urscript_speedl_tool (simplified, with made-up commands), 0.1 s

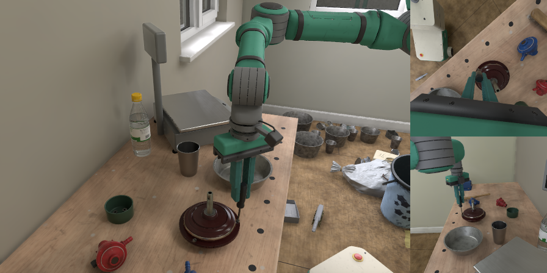R 89 503 600, 1 100 0, -90 0 -43, 17. Camera 637, 0 50 87, 100 -1 0

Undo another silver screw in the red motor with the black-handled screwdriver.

speedl(in_tool([-0.001, 0.006, -0.002, 0.00, 0.00, 1.99]), a=5)
rq_move(239)
